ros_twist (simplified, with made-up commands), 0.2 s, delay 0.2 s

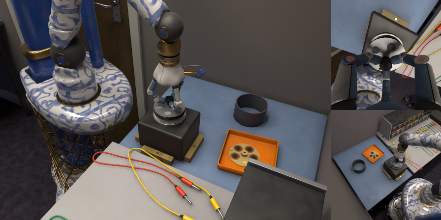R 385 154 934, -1 0 -100, 25 -97 0, 21, tips 0 -19 132, 16 10 132, -15 10 132. Base. Camera 921 -311 1516, -58 49 -65, 65 76 -1

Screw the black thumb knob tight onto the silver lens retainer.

twist: {linear: {x: 0.002, y: -0.002, z: 0.000}, angular: {x: 0.01, y: 0.01, z: -2.05}}
gripper: {position: 0.006}
thumb: {thumb_x: 0.000, thumb_y: 0.000, thumb_z: 0.000}
index: {index_x: 0.000, index_y: 0.000, index_z: 0.000}
middle: {middle_x: 0.000, middle_y: 0.000, middle_z: 0.000}
cmd_vel: {linear: {x: 0.000, y: 0.000}, angular: {z: 0.00}}
